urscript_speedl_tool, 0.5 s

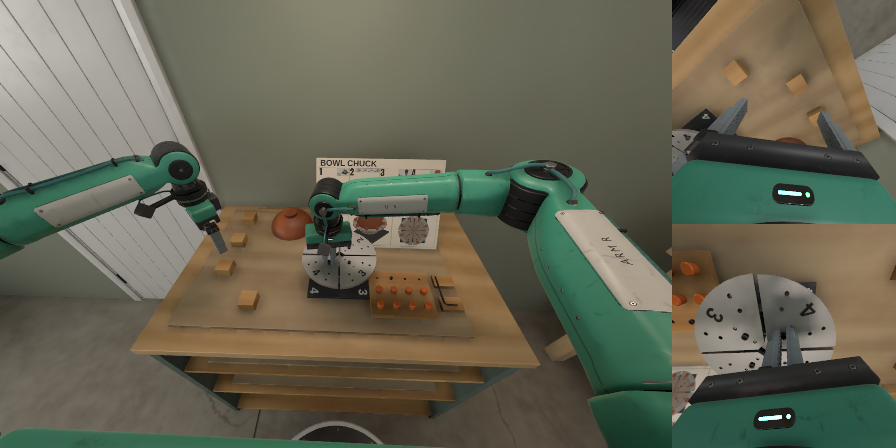R -19 490 400, -1 100 1, -99 -1 -11, 8. L -323 416 417, 0 100 -1, -69 0 72, 104. Base. Camera 603, 0 66 75, 100 0 0

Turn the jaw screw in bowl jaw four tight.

speedl(in_tool([-0.001, 0.001, 0.000, 0.00, 0.01, 2.09]), a=5) # right
rq_move(255) # right
speedl(in_tool([0.000, 0.000, 0.000, 0.00, 0.00, 0.00]), a=5) # left
rq_move(13) # left
set_base([0.000, 0.000, 0.000])
